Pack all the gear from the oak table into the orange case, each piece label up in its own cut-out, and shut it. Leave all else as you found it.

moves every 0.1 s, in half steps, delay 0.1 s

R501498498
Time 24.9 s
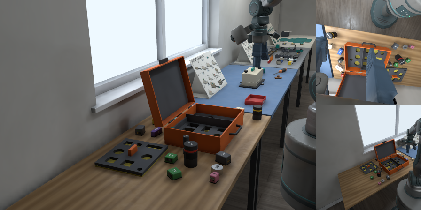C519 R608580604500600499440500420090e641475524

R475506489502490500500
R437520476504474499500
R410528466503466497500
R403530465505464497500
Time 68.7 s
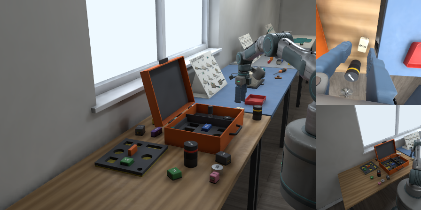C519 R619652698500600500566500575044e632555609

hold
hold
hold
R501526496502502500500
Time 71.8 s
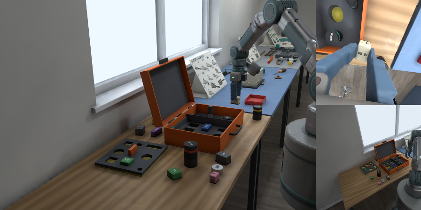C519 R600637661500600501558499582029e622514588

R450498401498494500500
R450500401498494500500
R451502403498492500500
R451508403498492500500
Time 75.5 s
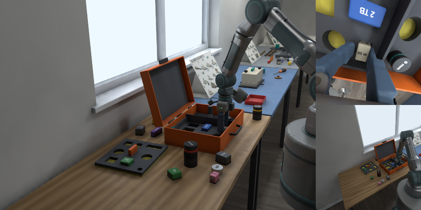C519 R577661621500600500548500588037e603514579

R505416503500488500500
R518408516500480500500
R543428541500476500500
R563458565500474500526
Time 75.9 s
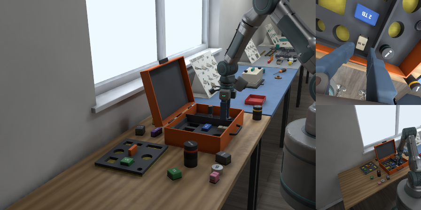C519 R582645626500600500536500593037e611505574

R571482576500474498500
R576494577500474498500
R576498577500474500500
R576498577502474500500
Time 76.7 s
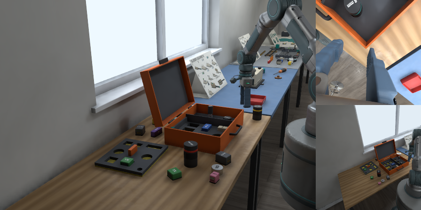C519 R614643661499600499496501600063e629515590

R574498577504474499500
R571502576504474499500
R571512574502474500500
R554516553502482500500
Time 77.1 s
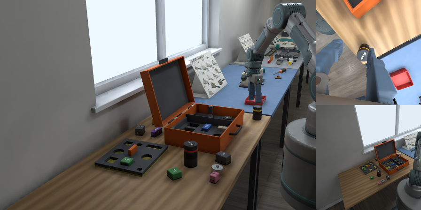C519 R630644678499600499475501597063e638527599

R524508523502492500500
R502498501
hold
hold
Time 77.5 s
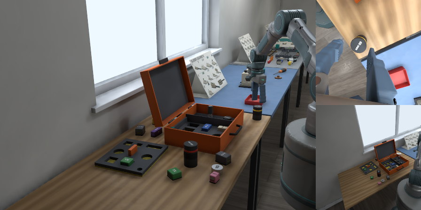C519 R633646682499600500472500596063e639530601

hold
hold
R501496498
R501494498
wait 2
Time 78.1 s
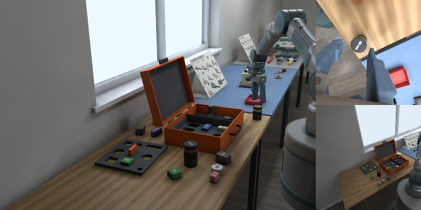C519 R633646682499600500472500596063e640530601

hold
R502516491
R504536489
R502552491
R501554496
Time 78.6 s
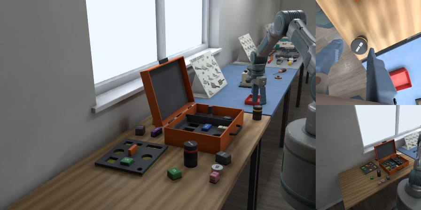C519 R634651681499600500472500596063e640533602

R500540498
R500520498
R500506498
hold
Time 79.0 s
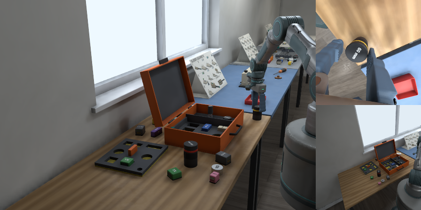C519 R633659681499600500472500596063e639537604

hold
R501496496500500498460
R501496496500500498460
R500498498502500500460
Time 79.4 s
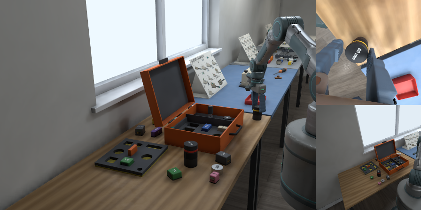C519 R633659680500600499472501596055e639537604

R501498498502500500460
R501498498500500500490
R501498498500500500490
R501498498500500500490
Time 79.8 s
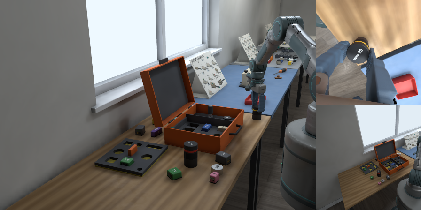C519 R633659681500600500472500596049e639537604

hold
hold
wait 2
R497454495500498500500
R490410492500494500500
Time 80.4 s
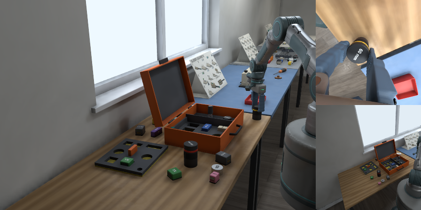C519 R634659680500600500472500596049e639535603

R472392486502492500500
R454404478500492500500
R434424472498492500500
R420442467498490500500
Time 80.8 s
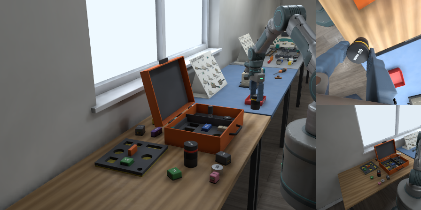C519 R626638677500600501466499594049e635521595

R411460463500490500500
R406472460500492500500
R404484459498492500500
R404490459498490500500
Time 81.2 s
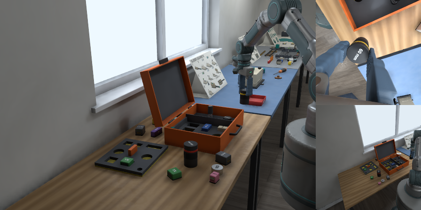C519 R606631670500600501460500592049e625516590

R404496459500490500500
R404500459500492502500
R404506459499492502500
R407512462498490500500
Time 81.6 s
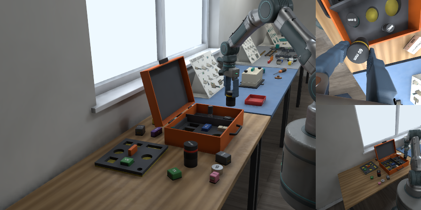C519 R585632661500600501454500589049e614516586

R416530464500490500500
R429542469500492502500
R461528480
hold
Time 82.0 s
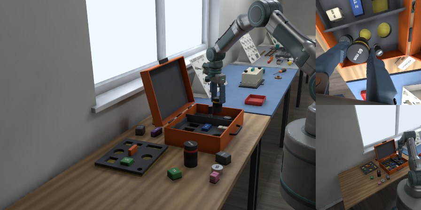C519 R568639655500600500448500586049e605520585

R501494498
R501496498500500500500
R499502496
R492524492
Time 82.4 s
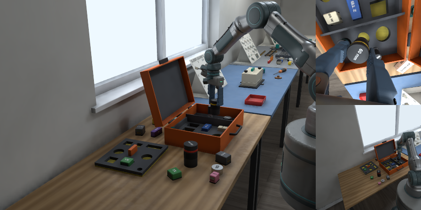C519 R567640655500600500448500586049e605520585

R487546489
R491544490
R497530497
R501520498
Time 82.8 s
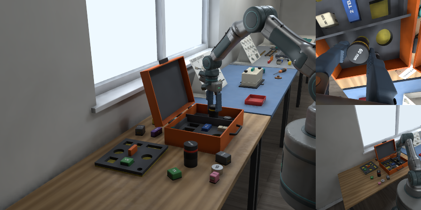C519 R565649653500600500448500586049e603526587

R501518498
R501524498
R501528498
R501518496
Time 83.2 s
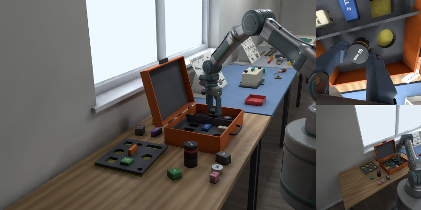C519 R565655653500600500448500586049e602529589

hold
hold
R500500498500500500510
R500500498500500500508
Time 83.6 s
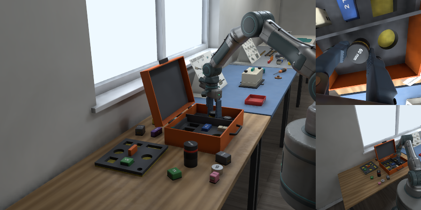C519 R566656653500600501448500586049e602530589

hold
hold
R501488498
R500476500
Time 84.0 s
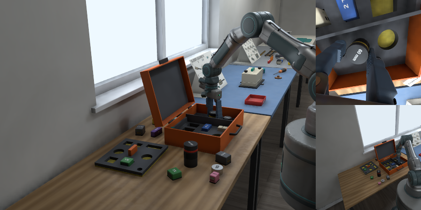C519 R565657653500600500448500586057e602529589

R498456500
R499432496500502500500
R498420482500506500500
R497426460500508500500
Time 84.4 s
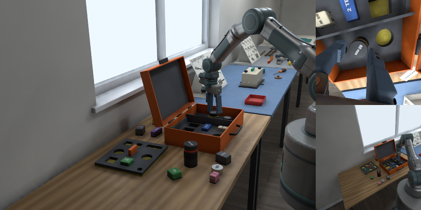C519 R565646653500600501449499586057e603522585

R494448438500510500506
R492472422500510500500
R491496416498510500500
R491512418498510499500
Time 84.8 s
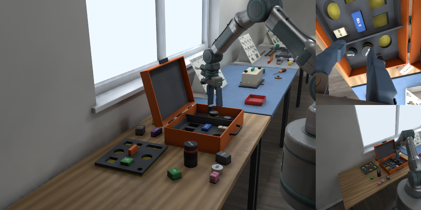C519 R564637640500600501456499590062e604510575

R494516438498508499500
R499508469
hold
R502496500
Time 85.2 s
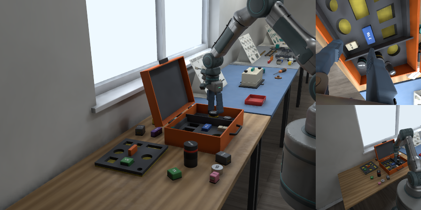C519 R562640629500600500460500592063e602508573

hold
B501498500
B505491500
B510482500
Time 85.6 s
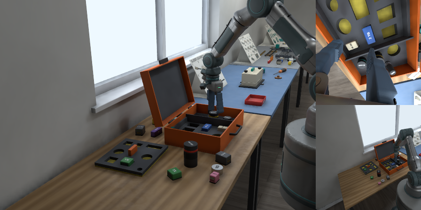C519 R563639630500600500460500592063e603509574

B515472500
B519463500
B523456500
B527450500
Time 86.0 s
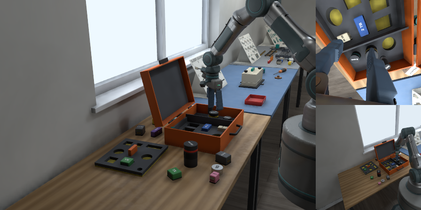C519 R565639645500600500460500592063e605509591

B529446500
B531443501
B531442501
B531442500
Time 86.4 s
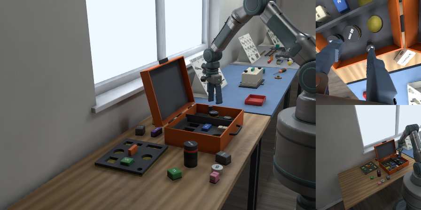C519 R569639672500600500460500592063e610509619

B530445500
B527449500
B524454500
B521461500
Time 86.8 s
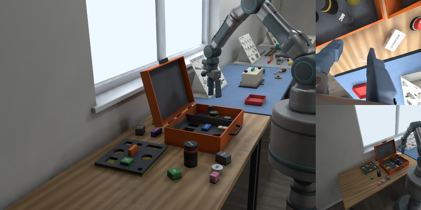C519 R573640699500600500460500592063e614508644

B517469500
B512478500
B506488500
hold
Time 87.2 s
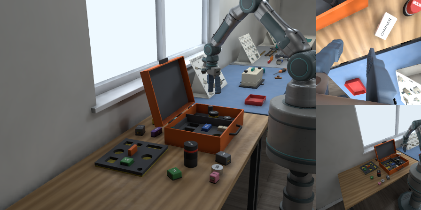C519 R575639712500600500460500592063e616508655

hold
hold
hold
hold
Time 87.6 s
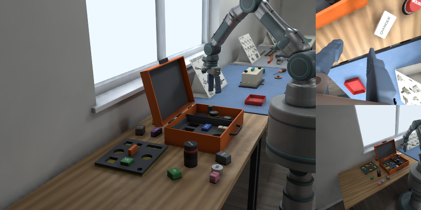C519 R575639712500600500460500592063e616509656

hold
hold
R467514508500506500500
R434530517500510500500
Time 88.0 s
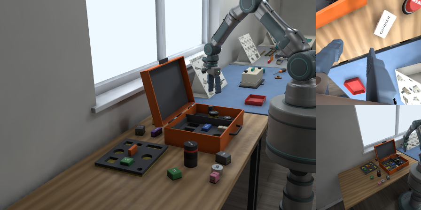C519 R573640713500600500462500592063e614511656

R421540521500512500500
R423536522502512500500
R425534522502512500500
R428532519500510502500
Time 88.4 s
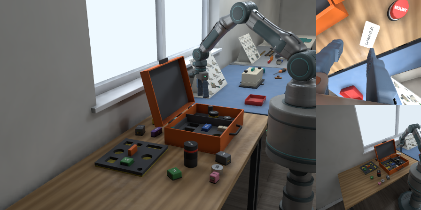C519 R556649719501600500470501595063e603525661

R457520510500506502500
R486504503
hold
hold
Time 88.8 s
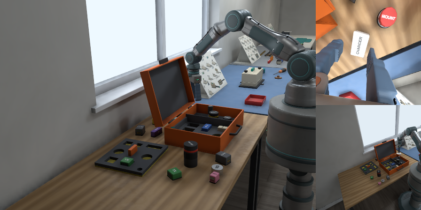C519 R550652720501600500473501596063e600530662

R501498498
hold
R503512495
R507540494500498502500
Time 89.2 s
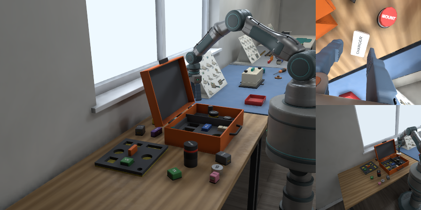C519 R550653720501600500473500596063e600531662

R509554494500496502500
R505548497
R501532498
R501522498
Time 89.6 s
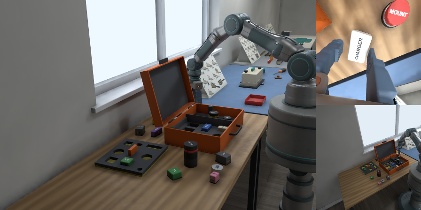C519 R551664720500600500471500596063e599537665

R500512498
hold
hold
R501496498502500500460
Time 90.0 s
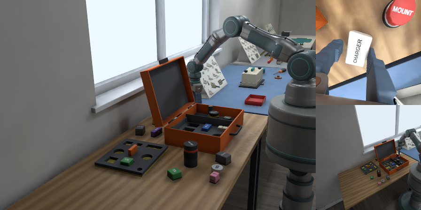C519 R551666720500600500471500596063e598538665

R501496498502500500460
R501498496500500500460
R501498498500500500460
R501498498500500500490
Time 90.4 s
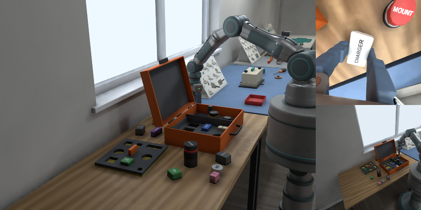C519 R551666720500600500471500596049e598538665

R501498498500500500490
R501498498500500500490
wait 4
R501450498
R505404497
R513380495
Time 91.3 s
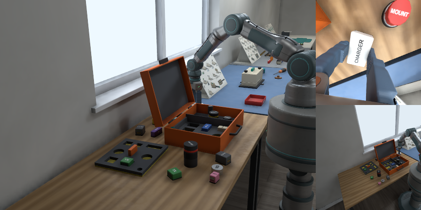C519 R552656720500600501471499596049e600531662

R522388491
R538398489
R558412482
R577442470
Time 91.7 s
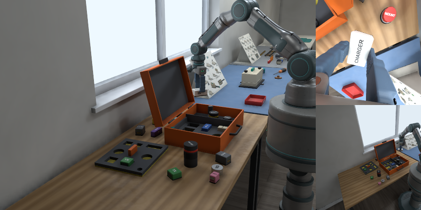C519 R560635717500600501471499596049e609514656

R583470452
R556488425
R522496400
R494498388
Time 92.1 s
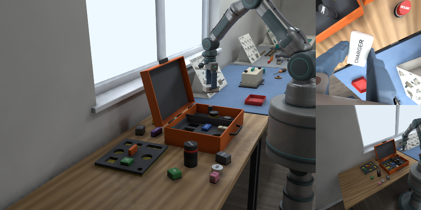C519 R572631703499600501471499596049e616501647

R482498387
R474498389
R471498392
R467496393498494500500
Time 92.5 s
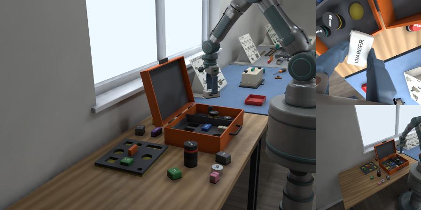C519 R567631679500600501471499596049e614495635

R465496393498486500500
R465498395498476500500
R462498398498466500500
R460498400498462500500
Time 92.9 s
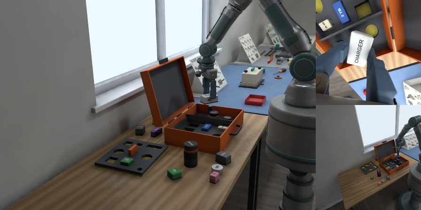C519 R559631656500600501455499589049e610492624

R460498400498462500500
R460498400498462500500
R460500398498460500500
R460504400498460500500
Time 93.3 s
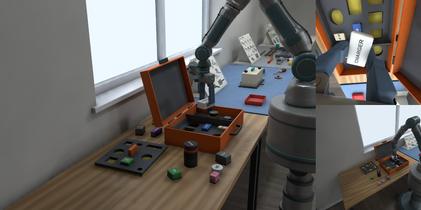C519 R550632635501600502431499573049e606492613

R458510401498462500500
R459520403498464500500
R462532408498468500500
R470554423497480503500
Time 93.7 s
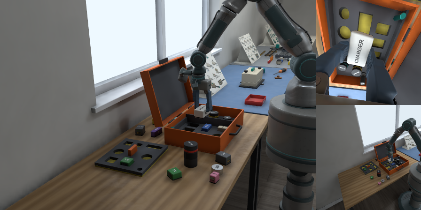C519 R542637614501600502414500552049e598496603

R476568442497492503500
R486546468
hold
R502498500
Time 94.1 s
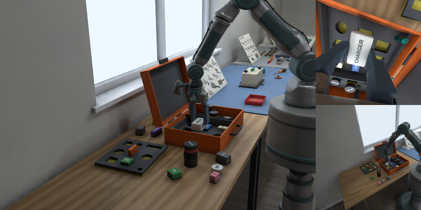C519 R538647606500600501413500549049e591502600

hold
R502502500
R500522498
R497544495
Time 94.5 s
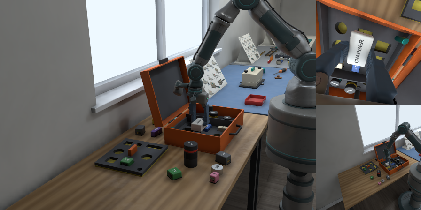C519 R538649606500600501413500549049e589503600

R497544497500498500500
R500530500
R502520501
R504520499
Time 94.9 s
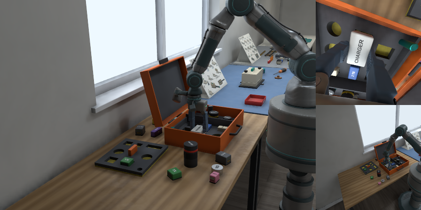C519 R537657605500600501412500548049e584509600

R504526499
R502530500
R502518501
hold
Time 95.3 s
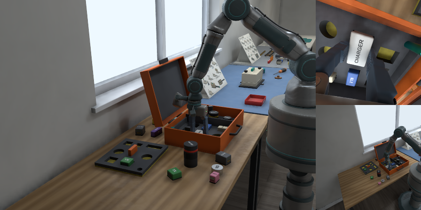C519 R537663605500600500412500548049e580513601

hold
hold
R502500500500500500510
R502500500500500500508
hold
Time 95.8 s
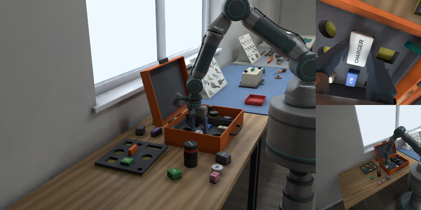C519 R537663605500600501412500548051e580513601

hold
R502498500
R500486502
R500470500
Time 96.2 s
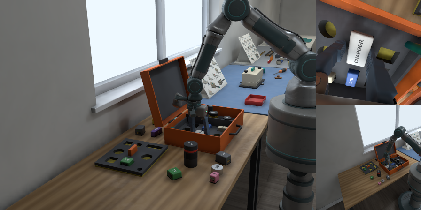C519 R537663605500600501412500548057e581512601

R502440491
R505416478
R509418453
R512438429500500500503
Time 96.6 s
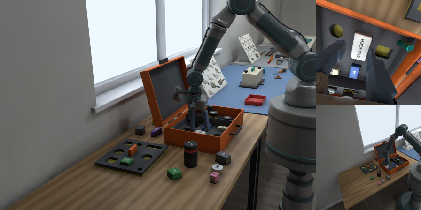C519 R537649602500600501412499548057e590502597

R512458413
R515472404
R516484402
R516490400498500499500
